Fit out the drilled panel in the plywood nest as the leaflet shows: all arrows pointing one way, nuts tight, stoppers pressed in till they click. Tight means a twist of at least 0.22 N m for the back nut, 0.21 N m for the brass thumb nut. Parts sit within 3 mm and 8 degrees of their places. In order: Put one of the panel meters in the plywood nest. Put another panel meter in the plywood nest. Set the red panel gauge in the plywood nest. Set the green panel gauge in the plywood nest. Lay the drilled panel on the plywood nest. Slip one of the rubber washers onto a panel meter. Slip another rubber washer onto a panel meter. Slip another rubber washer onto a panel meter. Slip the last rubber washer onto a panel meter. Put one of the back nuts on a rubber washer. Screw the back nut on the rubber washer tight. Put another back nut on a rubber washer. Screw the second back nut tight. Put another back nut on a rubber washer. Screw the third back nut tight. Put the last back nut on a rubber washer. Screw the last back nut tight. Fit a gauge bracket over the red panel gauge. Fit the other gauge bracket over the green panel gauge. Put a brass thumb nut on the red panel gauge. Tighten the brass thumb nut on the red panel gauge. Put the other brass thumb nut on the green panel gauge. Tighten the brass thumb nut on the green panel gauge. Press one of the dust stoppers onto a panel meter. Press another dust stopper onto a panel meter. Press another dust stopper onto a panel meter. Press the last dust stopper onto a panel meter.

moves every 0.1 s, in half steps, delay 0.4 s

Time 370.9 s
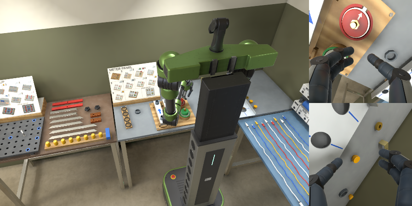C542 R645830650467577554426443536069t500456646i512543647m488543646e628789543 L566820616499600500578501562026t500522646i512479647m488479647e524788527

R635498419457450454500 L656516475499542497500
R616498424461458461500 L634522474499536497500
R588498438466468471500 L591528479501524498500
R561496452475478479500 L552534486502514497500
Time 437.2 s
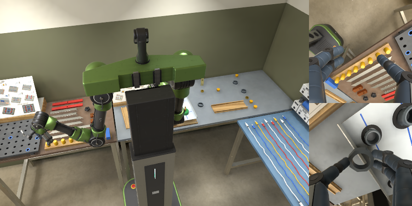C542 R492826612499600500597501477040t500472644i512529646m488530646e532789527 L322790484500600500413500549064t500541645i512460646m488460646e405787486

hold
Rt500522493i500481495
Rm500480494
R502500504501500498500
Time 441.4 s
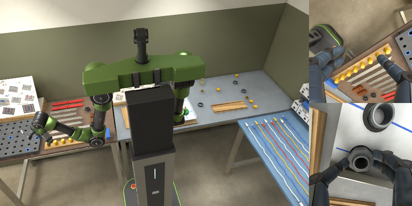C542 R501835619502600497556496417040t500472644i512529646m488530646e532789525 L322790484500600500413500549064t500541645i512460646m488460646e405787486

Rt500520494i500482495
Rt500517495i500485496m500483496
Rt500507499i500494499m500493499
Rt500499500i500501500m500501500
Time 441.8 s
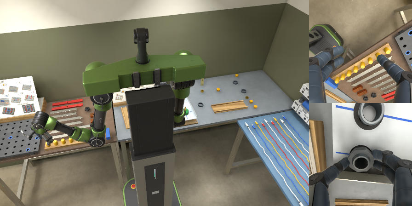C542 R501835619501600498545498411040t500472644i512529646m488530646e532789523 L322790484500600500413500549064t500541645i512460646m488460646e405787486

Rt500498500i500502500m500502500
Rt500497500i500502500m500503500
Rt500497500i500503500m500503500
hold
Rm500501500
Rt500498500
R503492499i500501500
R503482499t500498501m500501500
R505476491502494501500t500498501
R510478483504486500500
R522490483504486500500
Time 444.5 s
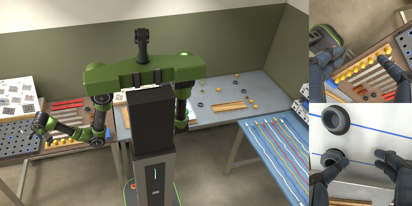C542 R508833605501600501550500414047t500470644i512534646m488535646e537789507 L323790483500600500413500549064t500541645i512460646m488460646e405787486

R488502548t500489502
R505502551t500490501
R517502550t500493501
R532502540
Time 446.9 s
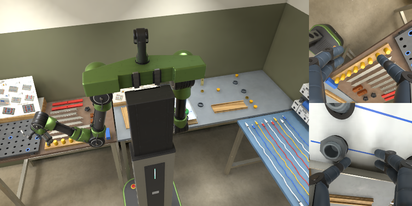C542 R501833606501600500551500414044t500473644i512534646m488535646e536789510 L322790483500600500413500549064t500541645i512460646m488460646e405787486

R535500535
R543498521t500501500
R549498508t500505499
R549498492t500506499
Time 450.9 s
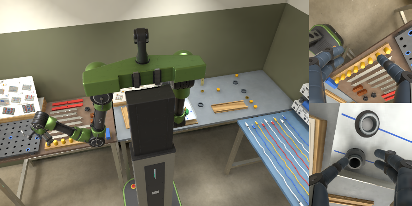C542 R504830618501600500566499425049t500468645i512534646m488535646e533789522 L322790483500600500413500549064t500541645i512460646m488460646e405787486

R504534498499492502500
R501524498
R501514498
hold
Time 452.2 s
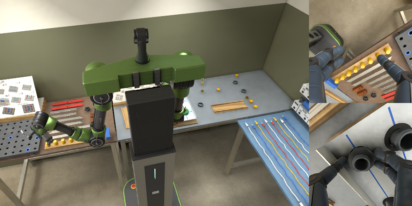C542 R501836619500600499597500477049t500466645i512533646m488533646e532788531 L322790484500600500413500549064t500541645i512460646m488460646e405787486

R501496498502560501500t500529488i500477493m500478494
R503496499502538501500m500480494
R503496499502524501500t500526490i500479494
R503496499502518501500t500524492i500480495m500482496
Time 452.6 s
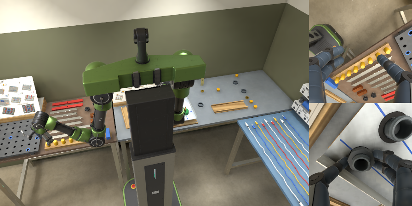C542 R501837619500600499585499448042t500471645i512530646m488530646e532789527 L322790484500600500413500549064t500541645i512460646m488460646e405787486

R503496499502516501500t500522493i500481496m500483496
R503496499502514501500t500521493i500482495m500484496
R503496499502514501500t500520494i500483496m500485497
R503496499502514501500t500519494i500484496m500486497
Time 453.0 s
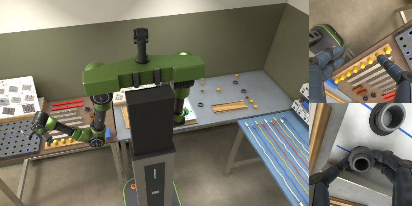C542 R501837619500600499572500431039t500472644i512529646m488528646e533789523 L322790484500600500413500549064t500541645i512460646m488460646e405787486

R503496499500516500500
R501500498500496500500t500518495m500487497
hold
hold
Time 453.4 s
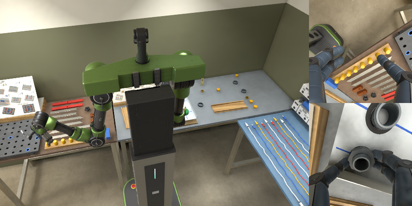C542 R501837619500600500565500424039t500472645i512529646m488528646e533789523 L322790484500600500413500549064t500541645i512460646m488460646e405787486

Ri500485496
hold
R503498499502504501500
R503496499502512501500t500517495m500488497
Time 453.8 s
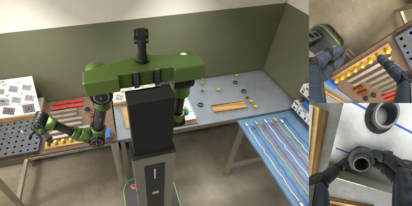C542 R501837619500600500565499424040t500472645i512529646m488528646e533789523 L322790484500600500413500549064t500541645i512460646m488460646e405787486

R503494499502518501500t500516496i500486497
R503494499502524501500
R503496499502522501500
R503496499502516501500i500487497m500489497
hold
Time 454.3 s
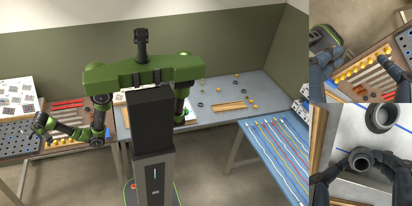C542 R501837619500600500564500423040t500472645i512529646m488528646e533789522 L322790484500600500413500549064t500541645i512460646m488460646e405787486

Rt500515496m500490498
Ri500488497
Rt500514496
hold
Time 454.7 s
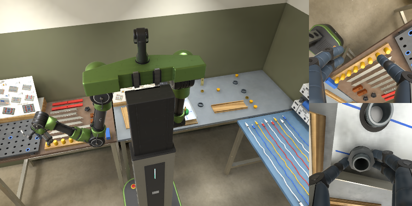C542 R501837619500600500555500417040t500472645i512529646m488528646e533789521 L322790484500600500413500549064t500541645i512460646m488460646e405787486

hold
hold
R503494499
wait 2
R503494499502512501500
R503494499502520501500
R503494499502520501500
hold
R501494498500506500500
hold
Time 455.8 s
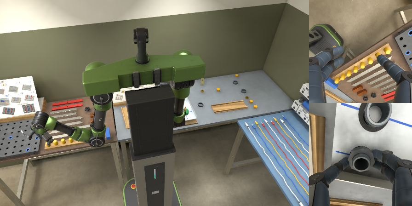C542 R501836619500600500553500415040t500471645i512529646m488529646e533789521 L322790484500600500413500549064t500541645i512460646m488460646e405787486

hold
hold
R503494499502498501500t500507499i500494499m500495499
R503494499502492501500t500501500i500499500m500499500
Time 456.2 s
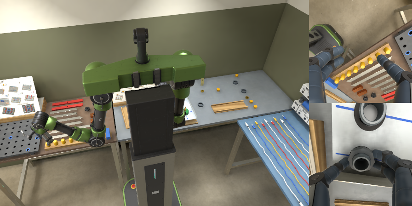C542 R501836619500600500546500411040t500471645i512529646m488529646e533789521 L322790484500600500413500549064t500541645i512460646m488460646e405787486

R501494498500466500500t500499500i500501500m500501500
R501496498500436500500t500497500i500502500m500503500
R503498499500412500500t500496500i500503500m500504500
R503500499500400500500t500494500i500506500m500506500
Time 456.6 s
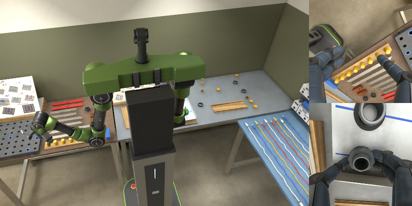C542 R501836619500600500546500411041t500471645i512530647m488529647e533789521 L322790484500600500413500549064t500541645i512460646m488460646e405787486

R503500499502396501500t500495500i500506500m500505500
R501500498501400503500t500496500i500503500m500503500
R501498498501428503500
R501498498499458502500i500499500
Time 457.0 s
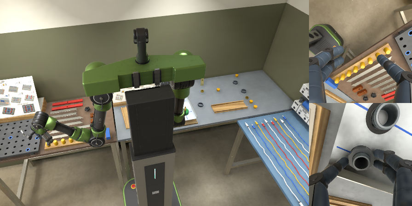C542 R501836619500600500572500431048t500467645i512533647m488533647e533789523 L322790484500600500413500549064t500541645i512460646m488460646e405787486

hold
hold
hold
hold
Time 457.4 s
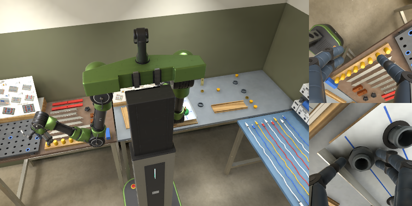C542 R501836619500600501596501473056t500463645i512537647m488536647e532788529 L322790484500600500413500549064t500541645i512460646m488460646e405787486

R501500498t500505500i500495500m500495500
R499502497
Rt500505500i500495500m500495500
R501502498500504500500t500505500i500495500m500495500
R501500498500514500500t500501500i500499500m500499500
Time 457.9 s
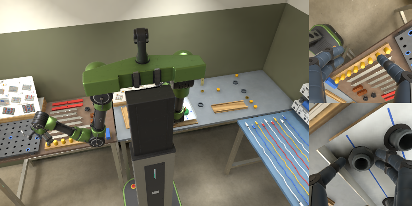C542 R501836619500600500597500478056t500463645i512537647m488536647e532788530 L322790484500600500413500549064t500541645i512460646m488460646e405787486

R501498498500524500500t500508498i500493498m500493498
R501498498500532500500t500517494i500486496m500486496
R501498498500538500500t500525491i500480494m500480494
R501498498500540500500t500522492
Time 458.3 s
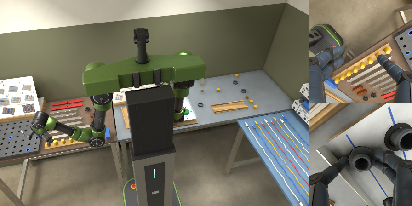C542 R501836619500600500597500477045t500469645i512531647m488532647e532788530 L322790484500600500413500549064t500541645i512460646m488460646e405787486

R501498498502540501500t500522492i500479494m500480495
R503496499502540501500t500521493i500480495m500481496
R503496499502540501500
R501496498500540500500i500481495m500482495
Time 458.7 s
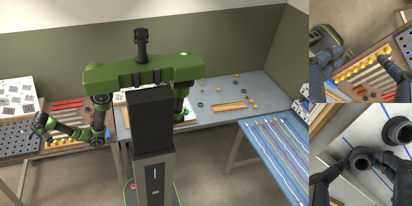C542 R501836619500600500593500463040t500472644i512530646m488529646e532788528 L322790484500600500413500549064t500541645i512460646m488460646e405787486

R501498498500538500500t500520494i500482496m500483496
R501498498500538500500t500519494i500483496m500484496
R501498498502540501500t500518495m500485496
R501498498502540501500i500484496
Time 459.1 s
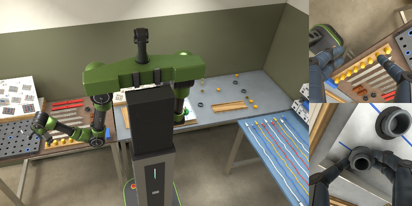C542 R501836619500600500581500441039t500472644i512529646m488529646e533789525 L322790484500600500413500549064t500541645i512460646m488460646e405787486

R501498498502540501500t500517495
R501498498500540500500m500486496
R501498498501538498500t500517495i500485496
hold
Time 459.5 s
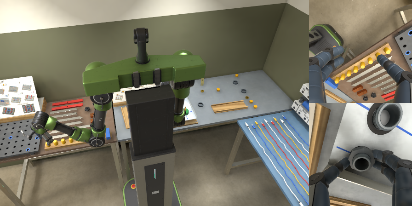C542 R501836619500600499566500425040t500472644i512529646m488529646e533789523 L322790484500600500413500549064t500541645i512460646m488460646e405787486

R501496498502516501500m500487497
R501496498502506501500
hold
hold
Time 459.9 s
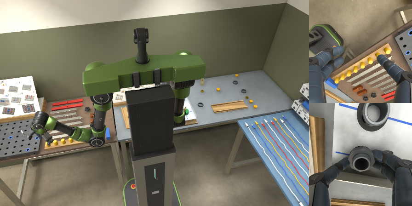C542 R501836619500600500549500413040t500472644i512529646m488529646e533789522 L322790484500600500413500549064t500541645i512460646m488460646e405787486

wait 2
R501498498500498500500t500508498i500492499m500493499
R501498498500492500500t500500501i500499500m500499500
R501498498500466500500t500499500i500501500m500501500
R501498498500436500500t500498500i500503500m500503500
R501500498500412500500t500497500i500504500m500504500
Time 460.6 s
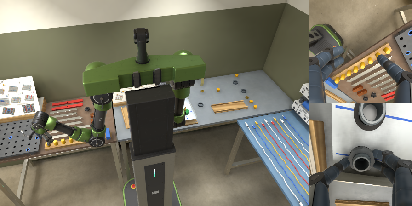C542 R501836619500600500545500411040t500472644i512529646m488529646e533789521 L322790484500600500413500549064t500541645i512460646m488460646e405787486

R503500499500400500500t500494500i500505500m500506500
R501500498501396503500t500494500i500505500m500505500
R501498498501402503500i500502500
R501498498501428503500m500501500
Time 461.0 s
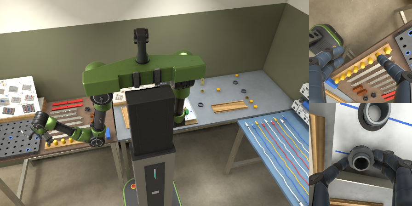C542 R501836619500600500557500418044t500470645i512532647m488530647e533789522 L322790484500600500413500549064t500541645i512460646m488460646e405787486

hold
hold
R501498498500494500500t500498501
hold
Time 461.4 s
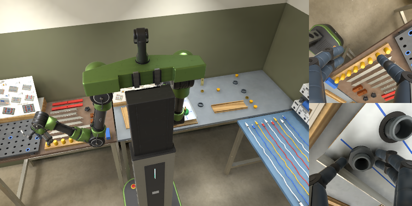C542 R501837619500600500592500460055t500464645i512537647m488536647e532788527 L322790484500600500413500549064t500541645i512460646m488460646e405787486

hold
Rt500497501
Rt500505500i500495500m500495500
R501500498498500499500
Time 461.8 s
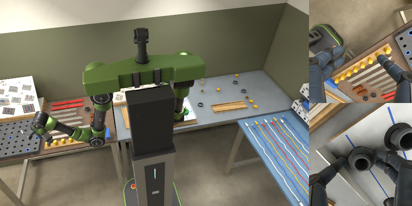C542 R501836619500600500597500477055t500464645i512537647m488536647e532788530 L322790484500600500413500549064t500541645i512460646m488460646e405787486

Rt500505500i500495500m500495500
Rt500505500i500495500m500495500
R503500499500506500500i500495500m500499500
R501498498500518500500t500507498i500494499m500494499
R501498498500530500500t500515495i500488497m500487497
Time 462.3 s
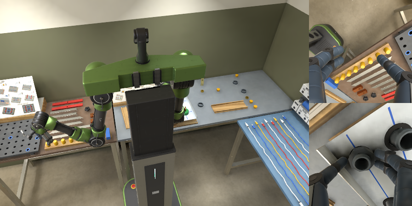C542 R501836619500600500597500477049t500467646i512534647m488533647e532788530 L322790484500600500413500549064t500541645i512460646m488460646e405787486

R501498498500536500500t500521492i500484495m500483495
R503498499500538500500t500518494i500485496m500485496
R503498499502540501500t500518494i500484496m500485496
R503498499502540501500t500517495m500485497
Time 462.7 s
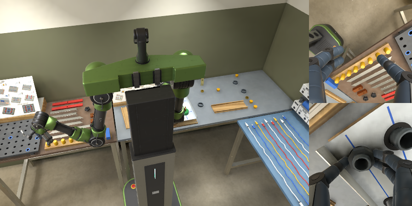C542 R501836619500600500597500475043t500471646i512531647m488531647e532788530 L322790484500600500413500549064t500541645i512460646m488460646e405787486

R503498499502540501500i500485496m500486497
R501498498502540501500
R501498498500540500500t500516495i500485497
R501498498500540500500m500487497
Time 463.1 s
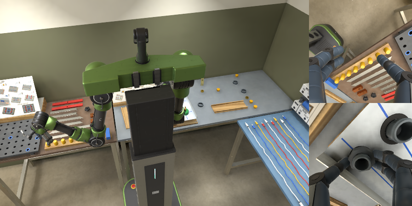C542 R501837619500600499590499456040t500473645i512530646m488529646e532788527 L322790484500600500413500549064t500541645i512460646m488460646e405787486

R501498498500538500500
R501496498502538501500
R501498498502540501500t500515496i500486497
R501498498502540501500
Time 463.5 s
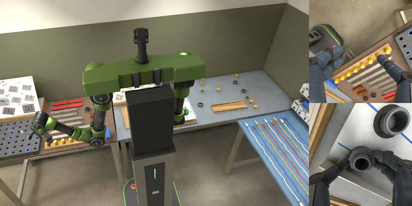C542 R501837619500600499578499437040t500472645i512530646m488529646e533789524 L322790484500600500413500549064t500541645i512460646m488460646e405787486

R501498498500540500500m500488497
R501498498500532500500i500487497
R501498498500522500500
hold
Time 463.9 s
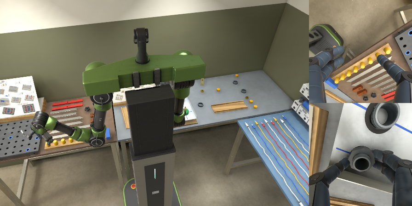C542 R501837619500600499562499422040t500472645i512530647m488529646e533789523 L322790484500600500413500549064t500541645i512460646m488460646e405787486

hold
hold
hold
R502498497500498500500t500511497i500490498m500491498
